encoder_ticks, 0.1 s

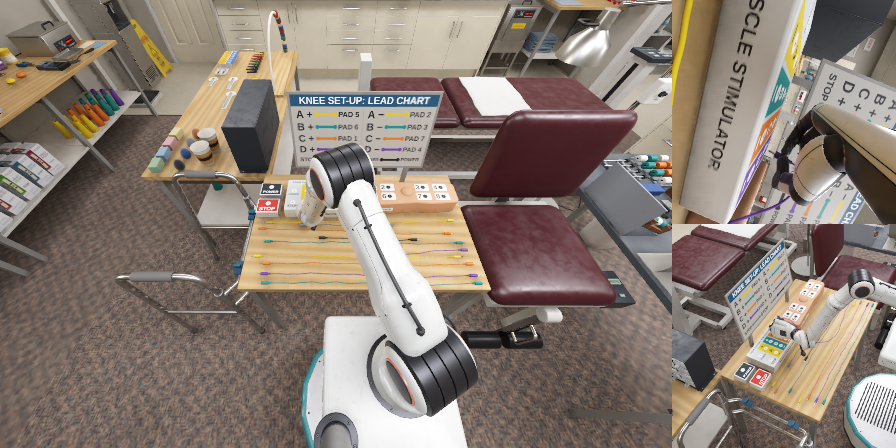R joints -27 57 97 77 -70 -80, 770 112 100, 48 -81 -33, 87 50 3, 0, tips 26 54 155, 26 80 157, 9 64 89, -15 61 78, -32 60 71. Torso joints 567. Base. Head 0 54. Camera 15 158 864, 58 0 -81, 0 -100 0
1736,2694,3151,2919,1253,1139,0,26,54,155,26,80,157,9,64,89,-15,61,78,-32,60,71,567,0,0,2048,2049,2668

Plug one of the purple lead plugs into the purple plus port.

1732,2711,3137,2931,1233,1115,1,28,64,149,27,72,153,9,64,89,-15,62,78,-31,60,71,567,0,0,2048,2048,2668
